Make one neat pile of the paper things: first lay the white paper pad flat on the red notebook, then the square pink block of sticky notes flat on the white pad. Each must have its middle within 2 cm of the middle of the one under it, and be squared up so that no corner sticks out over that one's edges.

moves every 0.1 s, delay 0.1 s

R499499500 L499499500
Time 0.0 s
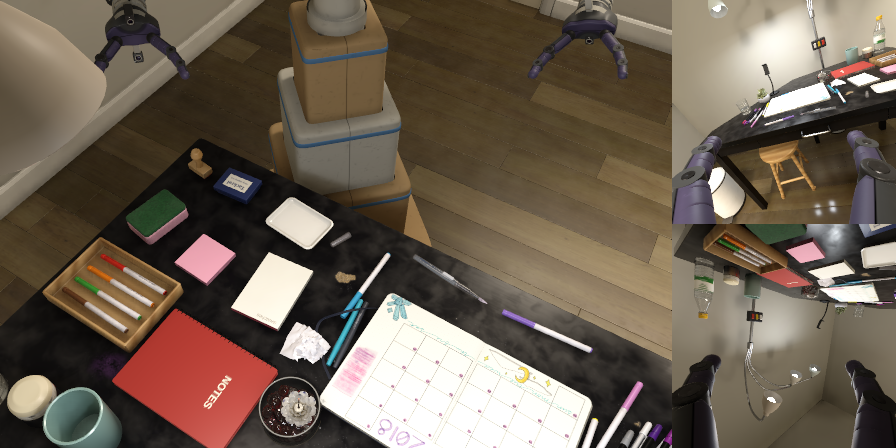C553 R416660448526516405596507528126t500426646i500574647e429624554 L605667458463521409415532542126t500575646i500426647e609624567

R500499499500500499500
R502500496500500497500
R507500492500499493500
R512499487501497488500
R517498481502496483500e492510489
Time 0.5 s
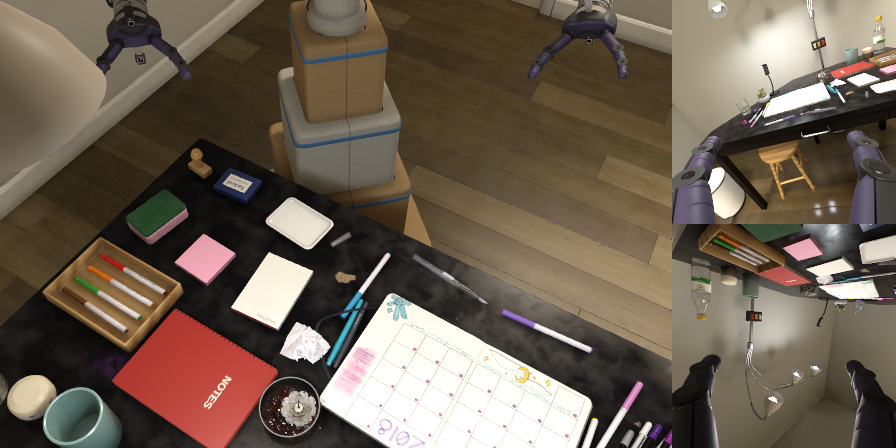C553 R418660446528514405596501529126t500426646i500574647e428626552 L605667459463521409415532542126t500575646i500426647e609624567

R522497476503495479500e491512485
R528495473504494476500e491514481
R533493470505492473500e490515477
R538491468507490470500e489517472
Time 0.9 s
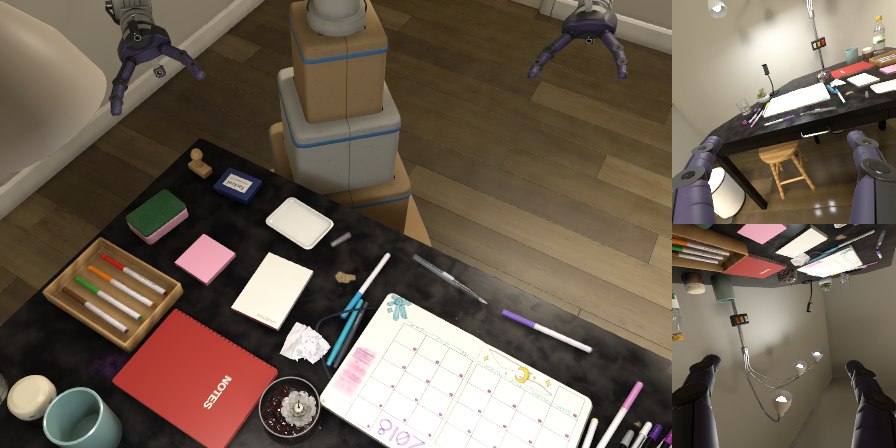C553 R429659436539507408589470535126t500426646i500574647e424632544 L605667458463521409415532542126t500575646i500426647e609624567

R543489467510487467500e488518468
R545487468512486467500e487517465
R547485469515484467500e486515461
R549483472519481468500e486513457
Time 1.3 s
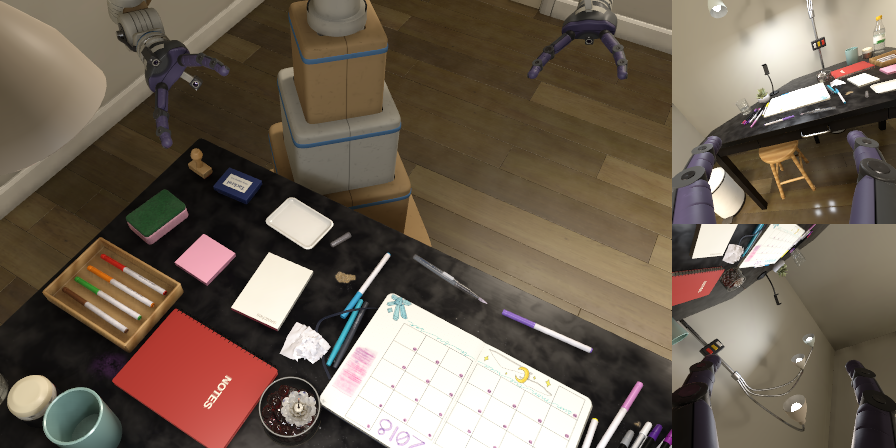C553 R445654423554497416561433541126t500426646i500574647e420637533 L605667458463521409415532542126t500575646i500426647e609624567

R551482474523479469500e485511453
R549483478525479473500e485507452
R548485481528479476500e485503450
R545487484531480479500e485499449
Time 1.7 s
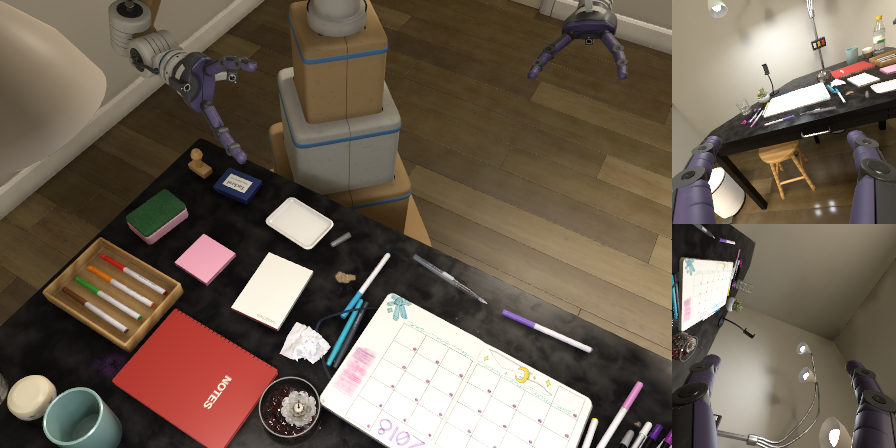C553 R470647411575492435509403522126t500426646i500574647e413642509 L605667458463521409415532542126t500575646i500426647e609623567

R540490487534481484500e484496449
R534494489536483488500e484492449
R527498489537486492500e484487451
R519501489537489495500e485483453
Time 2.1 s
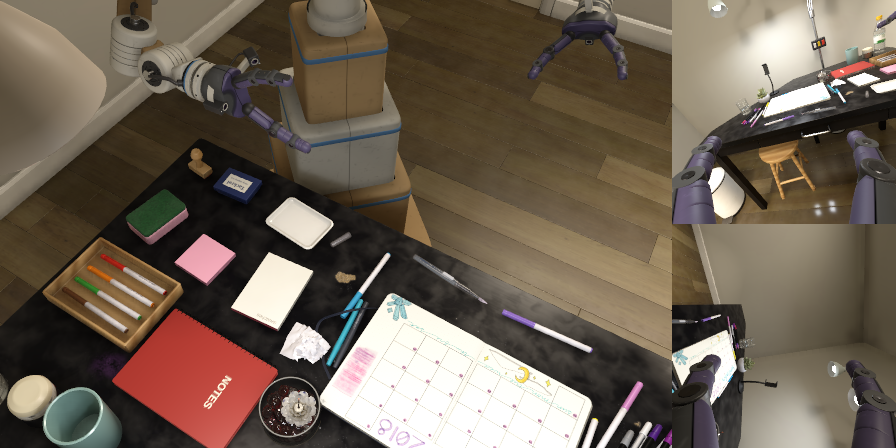C553 R486644406589500454486405472126t500426646i500574647e407639488 L605667458463521409415532542126t500575646i500426647e609624567

R512504488537493498500e485480456
R504507486537497501500e485478459
R497508485535501503500e486476464
R491509483533505504500e486475467
